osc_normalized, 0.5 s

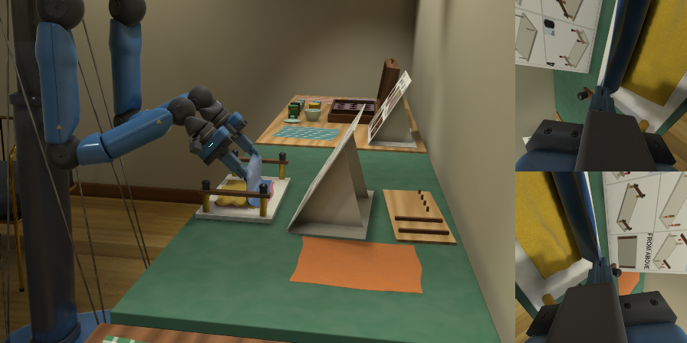R 517 -123 913, 72 4 -69, 69 4 72, 2. L 504 111 913, 72 5 -70, -69 -4 -72, 2. Base. Camera 841 -1682 1338, -17 95 -26, 98 18 2

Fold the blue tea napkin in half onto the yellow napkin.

[-0.025, -0.003, -0.019, 0.005, -0.007, 0.007, 1.00, -0.022, -0.002, -0.023, -0.003, -0.012, -0.001, 0.98, 0.000, 0.000, 0.000]
